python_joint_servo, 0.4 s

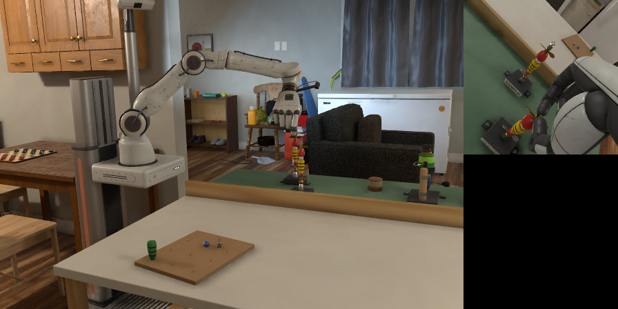R joints -31 41 62 -69 107 76, 692 228 192, 0 0 -100, 28 -96 0, 0, tips 25 53 154, 26 78 156, 9 64 89, -15 61 80, -31 60 72. Torso joints 521. Base. Camera 1369 -1549 535, -47 86 -21, 88 47 -3
arm.servo_j([-0.546, 0.723, 1.083, -1.211, 1.863, 1.331])
arm.gripper.move(0.000)
arm.move_thumb(0.025, 0.053, 0.154)
arm.move_index(0.026, 0.078, 0.156)
arm.move_middle(0.009, 0.064, 0.089)
arm.move_ring(-0.015, 0.061, 0.080)
arm.move_little(-0.031, 0.060, 0.072)
torso.move(0.521)
base.move(0.000, 0.000, 0.000)

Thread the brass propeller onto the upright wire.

arm.servo_j([-0.547, 0.729, 1.074, -1.214, 1.872, 1.320])
arm.move_thumb(0.025, 0.058, 0.152)
arm.move_index(0.027, 0.072, 0.155)
arm.move_middle(0.009, 0.064, 0.090)
arm.move_ring(-0.015, 0.061, 0.079)
arm.move_little(-0.031, 0.059, 0.072)
